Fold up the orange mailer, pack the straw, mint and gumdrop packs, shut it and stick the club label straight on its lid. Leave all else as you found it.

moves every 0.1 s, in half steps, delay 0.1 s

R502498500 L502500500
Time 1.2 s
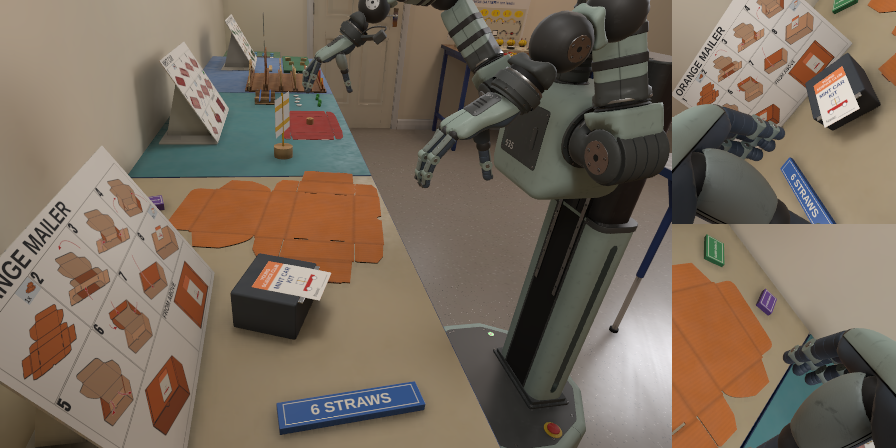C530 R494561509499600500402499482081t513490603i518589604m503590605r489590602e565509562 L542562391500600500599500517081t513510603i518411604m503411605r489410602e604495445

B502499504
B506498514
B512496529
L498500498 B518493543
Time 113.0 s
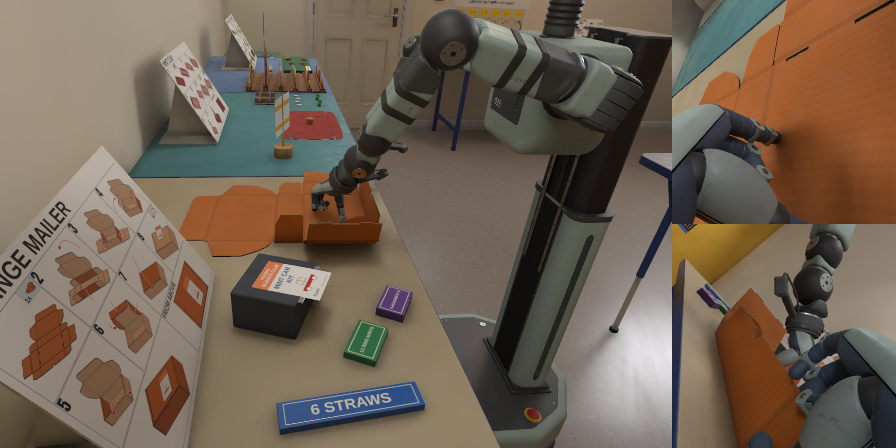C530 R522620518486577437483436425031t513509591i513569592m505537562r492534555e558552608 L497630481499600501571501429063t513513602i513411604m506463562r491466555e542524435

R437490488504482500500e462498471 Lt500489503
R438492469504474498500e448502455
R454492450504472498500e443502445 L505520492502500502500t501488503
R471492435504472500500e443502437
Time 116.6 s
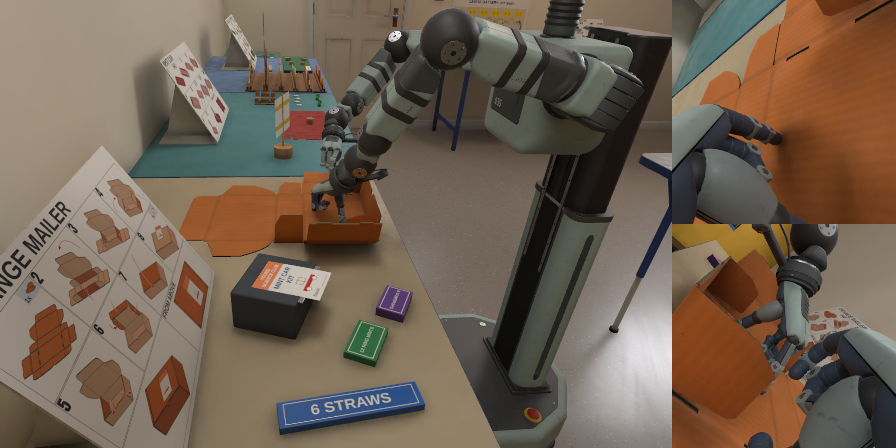C530 R493620516492589455494455411031t513509591i513569592m505537562r492534555e541545591 L497630481499600500571501429061t513512603i513413604m506463562r491466555e542524435

R427510526538502505500t500502500i500498500
R426512526538502505500t500501500i500499500 Lt500479504
R426528524530502505500
R428546520520502504500
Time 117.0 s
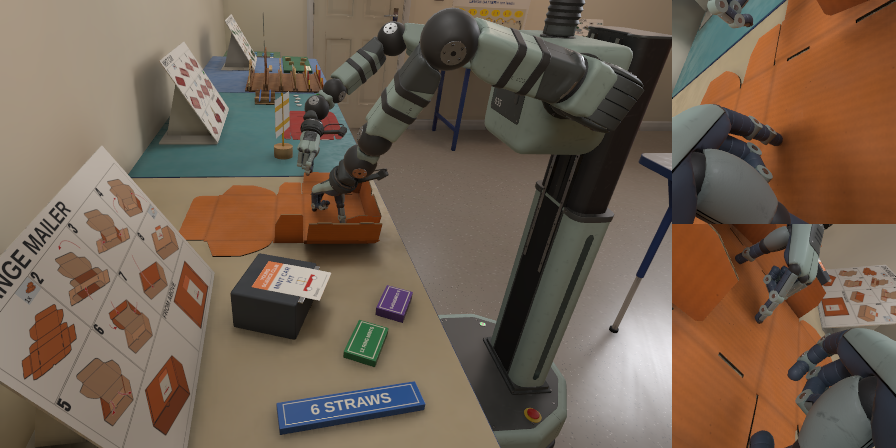C530 R477623523488597480493480402029t512510591i513568592m505537562r492534555e534542579 L497630481499600501571501429061t513512603i513414604m506463562r491466555e542524435

R455548508 Lt500479504
R484538495504500502500
R499522484 Lt500478504
R502508480
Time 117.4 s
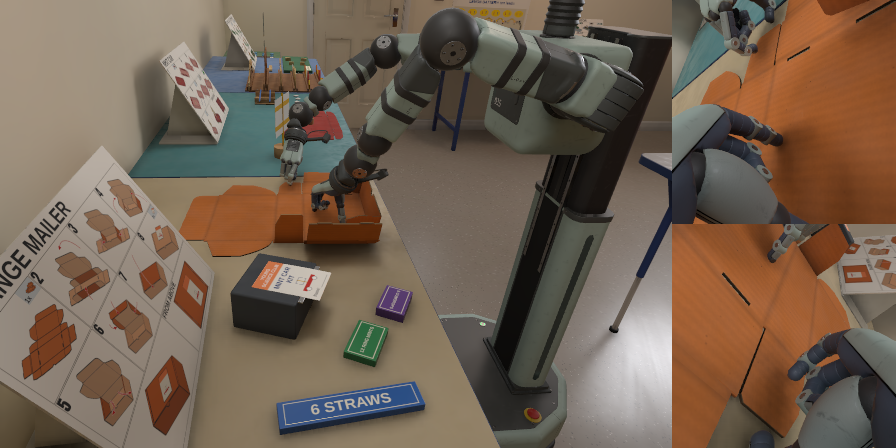C530 R469632524487598487493486401029t512510591i513568592m505537562r492534555e532549573 L497630481499600501571501429060t513512603i513414605m506463562r491466555e542524435

R504506478 Lt500478504
R504506476 Lt500479504
R504500482t500499500
R503494486 Lt500480504
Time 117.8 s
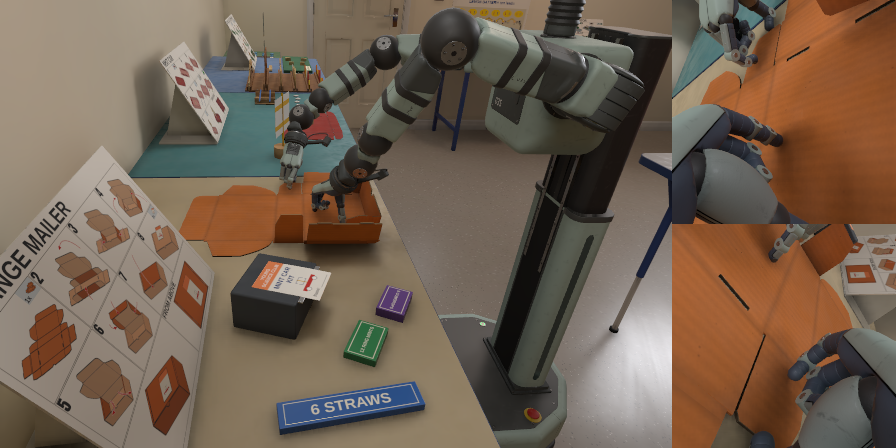C530 R470632521486598488493487401031t512509591i513568592m505537562r492534555e531549571 L497630481499600501571501429060t513511603i512415605m506463562r491466555e542524435

R501484488t502501499
R501474488t502503499 Lt499481504
R503468486
R504466482
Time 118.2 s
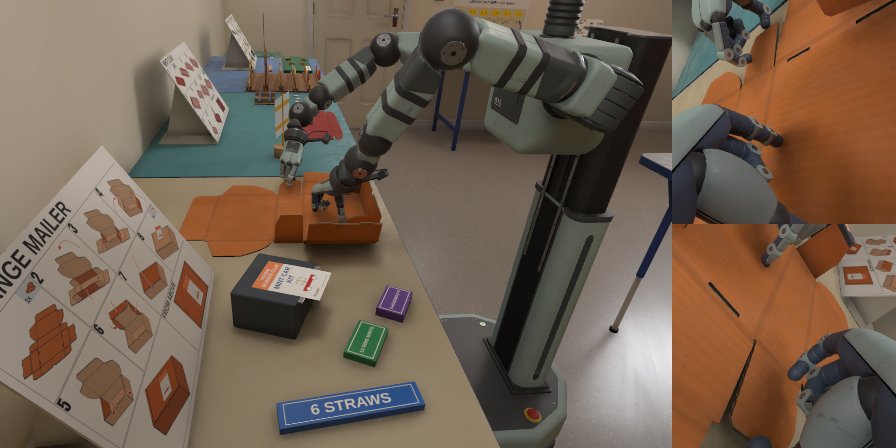C530 R469628521486598487493486401032t512508592i513568592m505537562r492534555e531545572 L497630481499600501571502429060t512512603i512415605m506463562r491466555e542524435

R504466476t502504498 Lt500481504
R504468472t502505498 Li502510502
R505470468
R507474466
